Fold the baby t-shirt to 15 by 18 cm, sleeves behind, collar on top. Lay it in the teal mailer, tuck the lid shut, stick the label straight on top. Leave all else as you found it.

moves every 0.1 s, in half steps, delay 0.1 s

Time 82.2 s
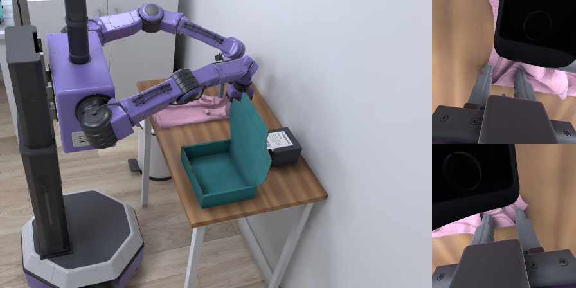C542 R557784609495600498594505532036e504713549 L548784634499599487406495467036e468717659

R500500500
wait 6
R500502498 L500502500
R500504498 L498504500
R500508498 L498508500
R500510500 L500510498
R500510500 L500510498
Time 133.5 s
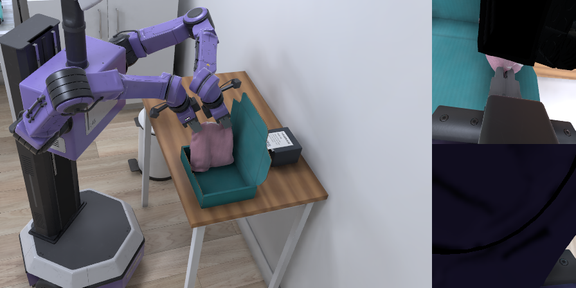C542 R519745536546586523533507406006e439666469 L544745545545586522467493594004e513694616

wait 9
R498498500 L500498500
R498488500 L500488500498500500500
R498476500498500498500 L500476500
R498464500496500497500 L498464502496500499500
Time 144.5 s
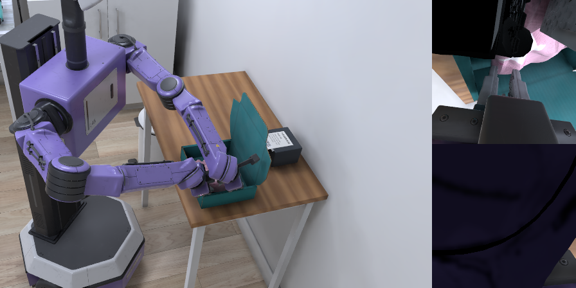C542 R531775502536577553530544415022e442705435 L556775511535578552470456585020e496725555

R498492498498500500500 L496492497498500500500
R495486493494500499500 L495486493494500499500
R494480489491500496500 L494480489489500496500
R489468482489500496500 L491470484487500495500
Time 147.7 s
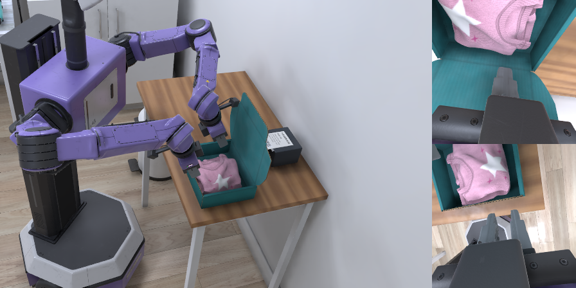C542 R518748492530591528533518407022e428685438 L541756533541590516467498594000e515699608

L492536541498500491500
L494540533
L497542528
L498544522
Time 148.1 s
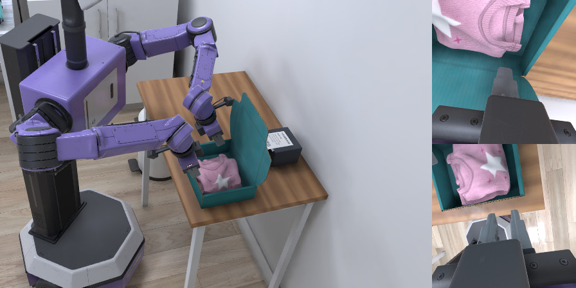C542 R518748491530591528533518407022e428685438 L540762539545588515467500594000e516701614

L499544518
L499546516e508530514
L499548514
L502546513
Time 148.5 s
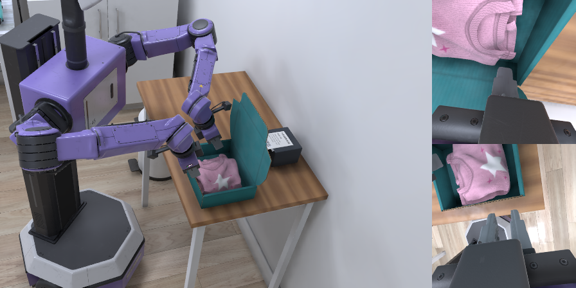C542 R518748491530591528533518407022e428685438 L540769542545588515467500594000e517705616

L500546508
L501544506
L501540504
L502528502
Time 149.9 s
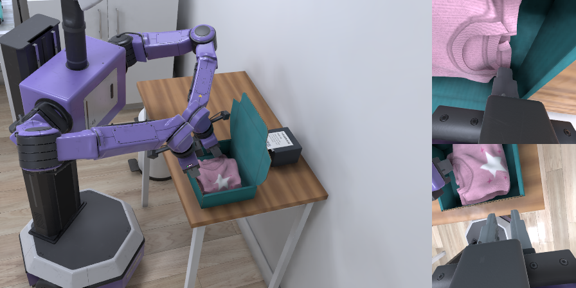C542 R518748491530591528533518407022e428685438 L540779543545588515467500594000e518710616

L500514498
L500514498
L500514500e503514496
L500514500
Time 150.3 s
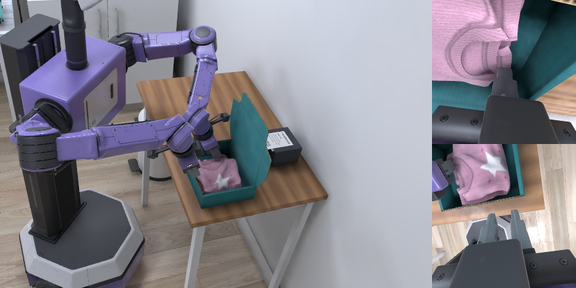C542 R518748491530591528533518407022e428685438 L540781543545588515467500594000e519711616

L500514500
L500512500
L500510498
L500508500
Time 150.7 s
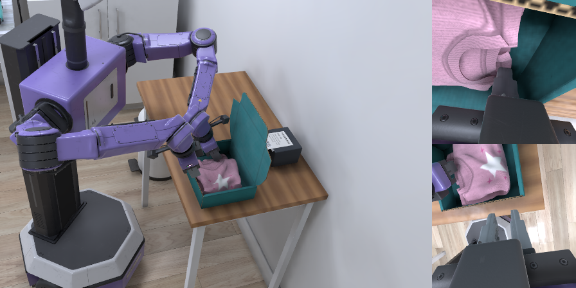C542 R518748491530591528533518407022e428685438 L540783543545588515467500594000e519713616

L500500500
hold
hold
hold
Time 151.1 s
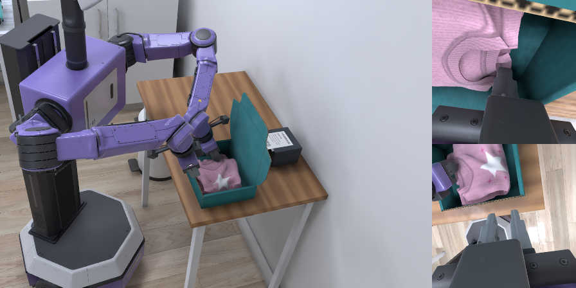C542 R518748491530591528533518407022e428685438 L540783543545588515467500594000e519713615

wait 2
L504502501
L507502503
L509502504
L511502504
L511502504
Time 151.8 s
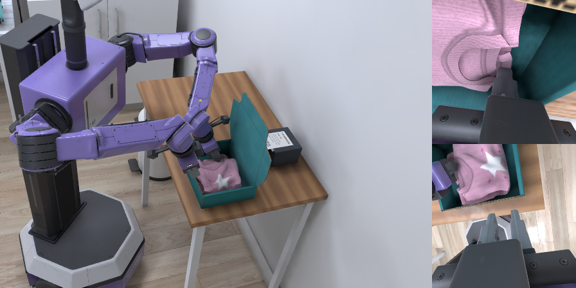C542 R518748491530591528533518407022e428685438 L541783543545588515467500594000e519713616

L513502507
L513502507
L513502507
hold
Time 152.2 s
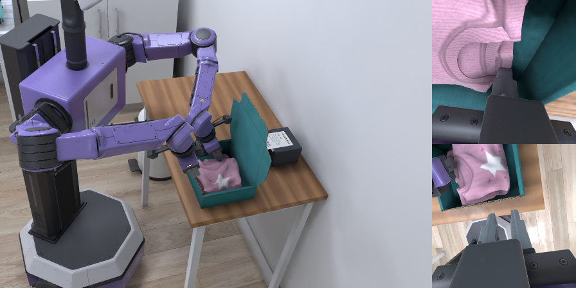C542 R518748491530591528533518407022e428685438 L543783544545588515467500594000e519713617

hold
hold
hold
hold
L500488500
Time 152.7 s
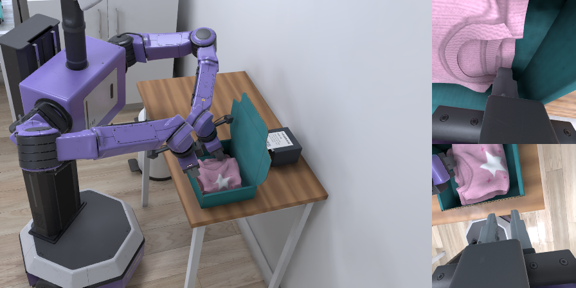C542 R518748491530591528533518407022e428685438 L544783544545588515467500594000e519713617

L496472499
L492456499
L490444498e493470505
L488436498498500502500e492472511
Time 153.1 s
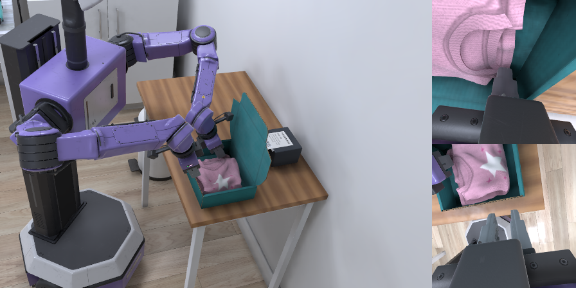C542 R518748491530591528533518407022e428685438 L543778544545588515467500594000e518710618

L488428498493500505500e491472517
L488422498491500506500e489472524
L488418500486500508500
L487418502486500508500
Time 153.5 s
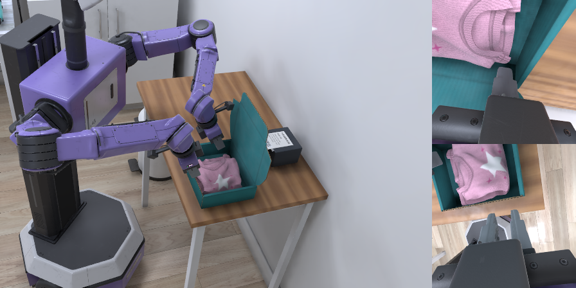C542 R518748491530591528533518407022e428685438 L541766544542590511467504594000e517705621

L487416502486500508500
L487418502486500508500
L487420502487502506500e485478528
L489426504487502506500
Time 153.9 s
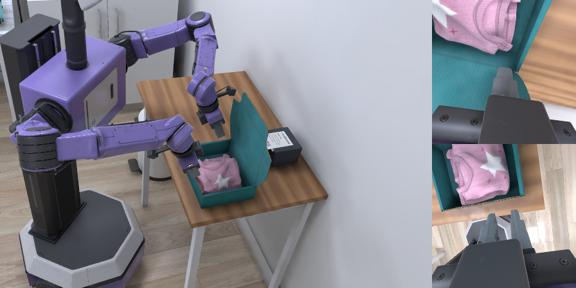C542 R518748491530591528533518407022e428685438 L539753544539592504467510594000e514700626

L491432504489500506500
L493452503493500505500
hold
hold
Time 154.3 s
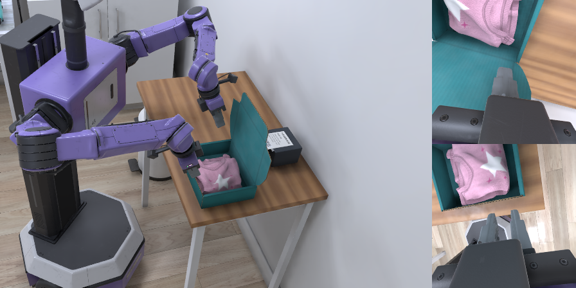C542 R518748492530591528533518407022e428686438 L538745545537593499467513594000e512699628

hold
hold
hold
B500500498
B500500493
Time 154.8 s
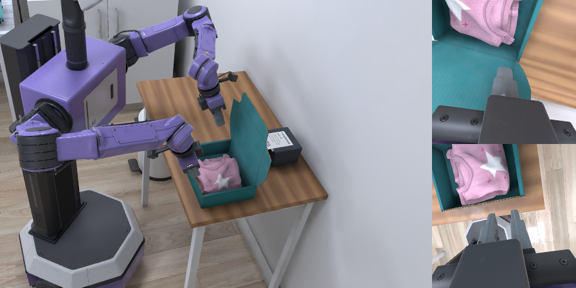C542 R518748491530591528533518407022e428686438 L538744545536593499467513594000e512698628

B500500484
B500500475
R498500498 B500500467
L498500498 B500500460
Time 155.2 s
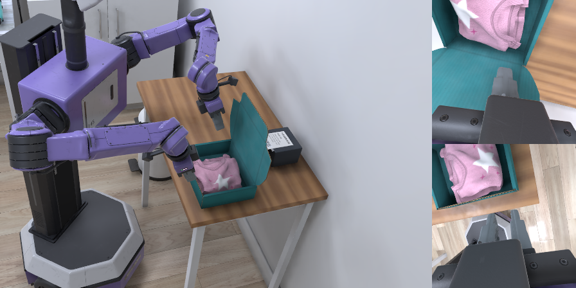C542 R513748484531591526526518405022e420686437 L537745536536593497473513595000e517698622

R498500498 B500500453
B500500446
L498498498 B500500439
B500500434
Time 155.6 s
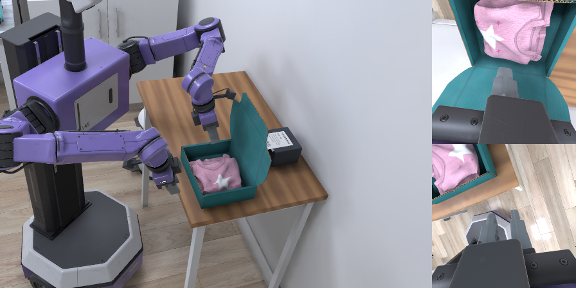C542 R501748469535591520511518402022e401686437 L532745517535593491489513598000e525698604

L498498498 B500500429
R498500500 B500500425
B500500421
B500500418
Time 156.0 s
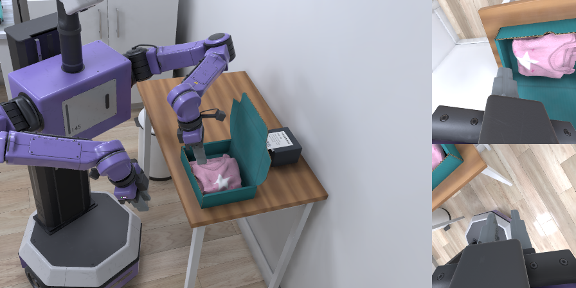C542 R479748451539591512490518402022e375686441 L520744491533593484510513599000e533698578

R498498500 B500500416
B500500415
L500500500 B500500414
B500500415
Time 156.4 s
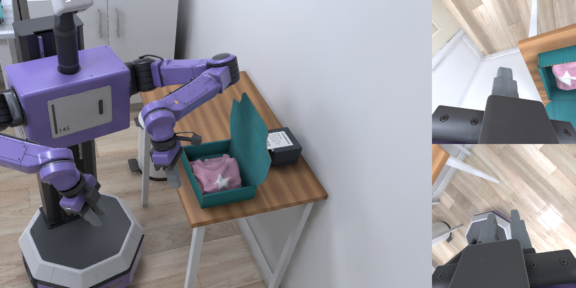C542 R454748439540591504469518407022e354686450 L503744468528593477531513594000e534698554

B500500416
B500500419
B500500422
B500500426
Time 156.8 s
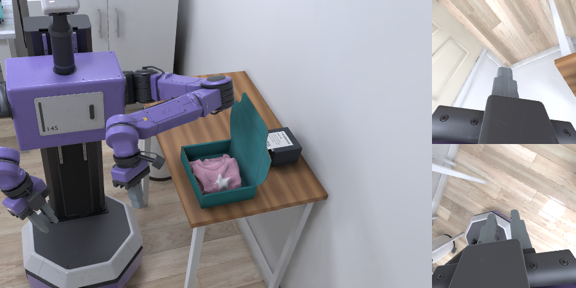C542 R420748431540591493445518419022e324686472 L475744447521593471556513582000e527698517

B500500430
B500500436
R502500500 B500500442
B500500448
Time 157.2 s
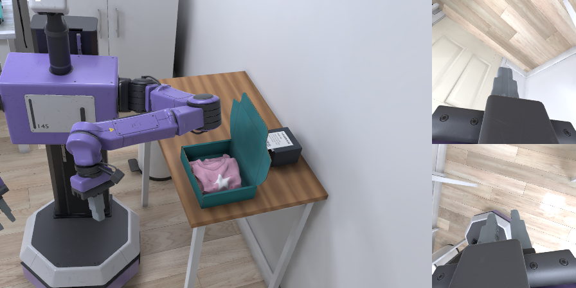C542 R399748431538591486432518429022e312686486 L455744437516593467569513571000e520698500

B500500455
R502500500 L502500500 B500500463
B500500471
L504500501 B500500478
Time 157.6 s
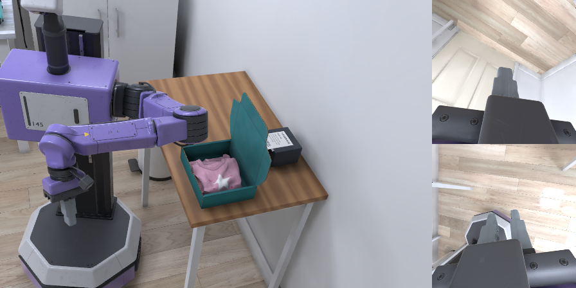C542 R382748434536591481423518439022e302686502 L438744432511593465578513561000e510698484

R502500500 B500500487
R504500501 B501500495
B507500500
R502500498 L502500500 B517500500
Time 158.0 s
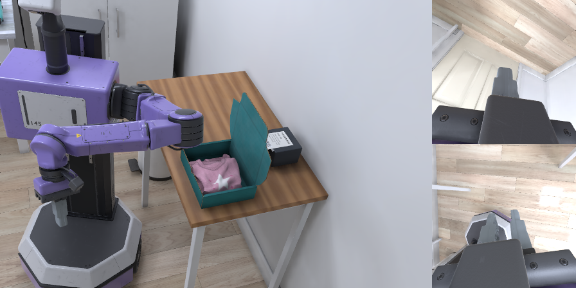C542 R379748435535591480421518441022e301686505 L436744431510593465579513559000e508698481

B530500500
B541500500
B551500500
B558500500
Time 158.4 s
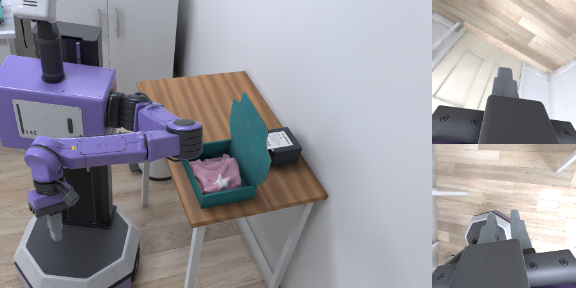C542 R378748418535591480421517441022e300686487 L435744415510593465579514559000e507698464

B563500500
B566500500
B567500499
B566500499
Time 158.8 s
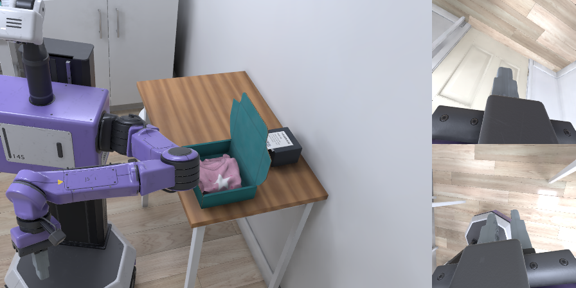C542 R377748390535591480421518441022e299686460 L433744387510593465579513559000e506698437

B562500499
B556500499
B548500500
B538500500
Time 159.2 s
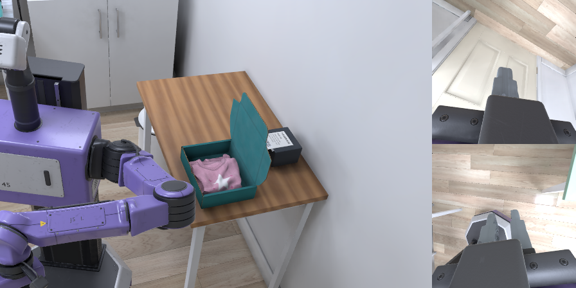C542 R375748366535591480421518441022e297686436 L432745363510593465580513559000e504698412

B526500500
B514500500
B504500501
B500500505
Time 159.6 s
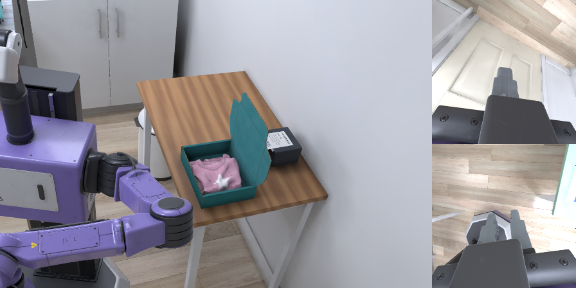C542 R375748358535591480421518441022e297686429 L432745355510593465580513559000e504698405

B499500511
B500500518
B500500524
R502500500 L502500500 B500500529
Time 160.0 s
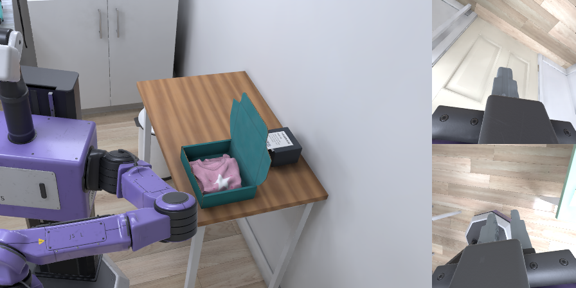C542 R381748357536591482424518438022e300686424 L437745357512593466577513563000e508698410

B500500534
L502498502 B500500540
R502500500 L502500500 B500500546
B500500550
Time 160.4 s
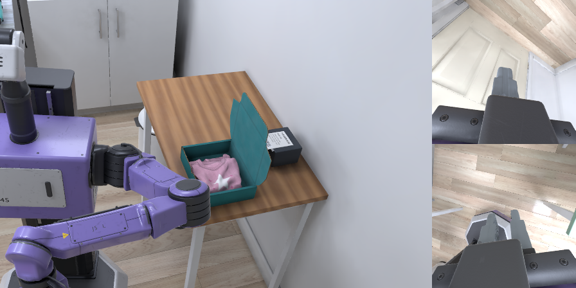C542 R395748356538591486431518429022e307685412 L452744362516593467569513571000e515698422

B500500555
R502500500 B500500559
B500500564
L502500500 B500500568
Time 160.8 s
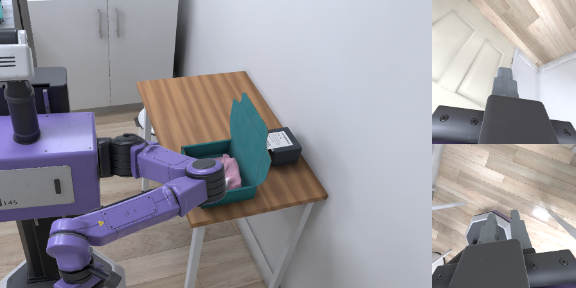C542 R417748356540591493445518419022e321685396 L472744371521593470556513582000e524698442

B500500572
B500500575
B500500578
B500500580
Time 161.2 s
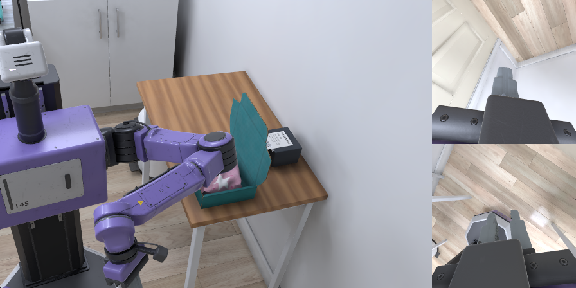C542 R445748361541591502464518408022e341685379 L495745388527593476537513592000e530698469

B500500583
L500500502 B500500585
R502498500 B500500586
B500500587
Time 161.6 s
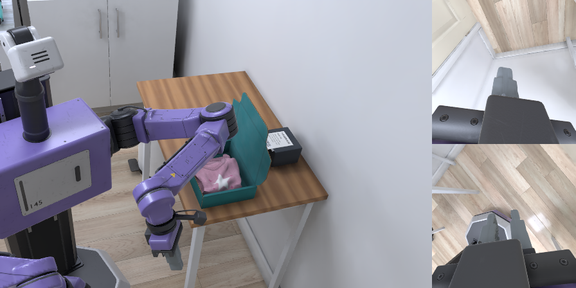C542 R473748374539591511487518402022e369685367 L515745413532593483513513598000e529698500

L500498502 B500500588
R500500502 B500500589
B500500589
B500500588
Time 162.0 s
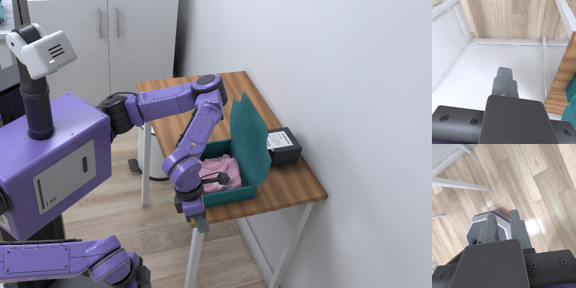C542 R499748395535591521513518402022e400685361 L529744444535593492487513598000e521698531

B500500587
B500500585
B500500584
B500500582
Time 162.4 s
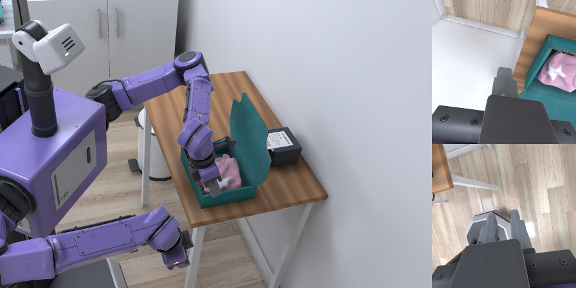C542 R518748421528591529537518409022e430685363 L535744476536593501463513592000e505698558

B500500579
B500500576
B500500573
L500500498 B500500569
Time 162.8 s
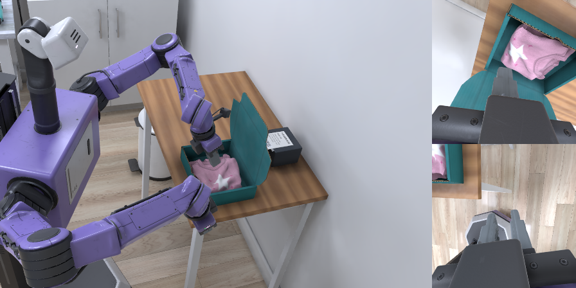C542 R528748448521591535557518420022e457685372 L533744505535593509443513581000e485698578

B500500565
B500500561
R500500498 B500500557
B500500552
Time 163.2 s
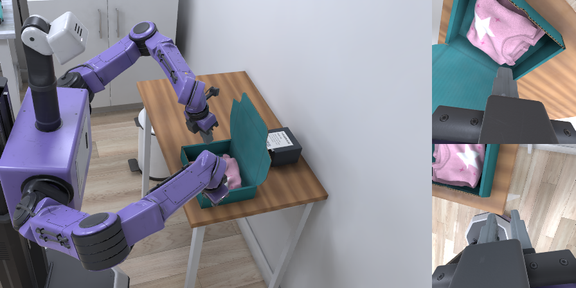C542 R532748471514591538570518431022e476685383 L527744527533593516429513569000e466698591

B500500547
R498500498 B500500542
B500500536
L500500498 B500500531
